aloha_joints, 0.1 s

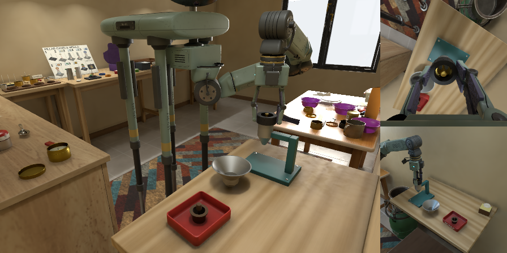R joints -39 106 59 118 61 108 154, 553 -148 173, 0 0 -100, 89 46 0, 54. Torso joints 518. Camera 814 -797 417, -60 70 -38, 76 65 -2
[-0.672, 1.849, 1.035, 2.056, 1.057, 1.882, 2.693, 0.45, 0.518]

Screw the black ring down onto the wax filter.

[-0.672, 1.849, 1.035, 2.056, 1.057, 1.882, 2.693, 0.55, 0.518]
